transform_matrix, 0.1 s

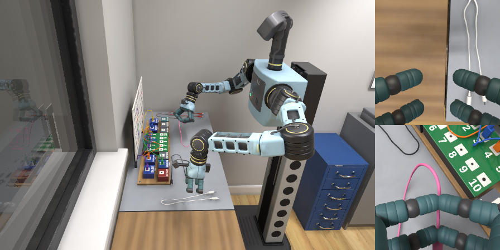R 453 -185 113, 35 49 -80, 85 -53 5, 0, tips 19 -4 109, 19 7 109, -19 6 107, -19 -6 107. L 435 380 135, 12 0 -99, 0 -100 0, 27, tips 19 22 109, 19 -21 109, -19 -22 109, -19 21 109. Base. Camera 524 1174 854, -7 -87 -48, -100 6 4
right matrix: 0.398 0.846 0.355 0.453 0.690 -0.531 0.492 -0.185 0.604 0.049 -0.795 0.113; gripper: 0.000; thumb: 0.019 -0.004 0.109; index: 0.019 0.007 0.109; middle: -0.019 0.006 0.107; ring: -0.019 -0.006 0.107
left matrix: 0.993 0.003 0.120 0.435 0.003 -1.000 0.000 0.380 0.120 0.000 -0.993 0.135; gripper: 0.027; thumb: 0.019 0.022 0.109; index: 0.019 -0.021 0.109; middle: -0.019 -0.022 0.109; ring: -0.019 0.021 0.109
base: 0.000 0.000 0.000

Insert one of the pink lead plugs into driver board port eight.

right matrix: 0.290 0.809 0.510 0.483 0.484 -0.584 0.651 -0.161 0.825 0.058 -0.562 0.135; thumb: 0.019 0.008 0.097; index: 0.019 -0.012 0.090; middle: -0.019 -0.009 0.092; ring: -0.019 0.009 0.092
left matrix: 0.993 0.003 0.120 0.435 0.003 -1.000 0.000 0.380 0.120 0.001 -0.993 0.135
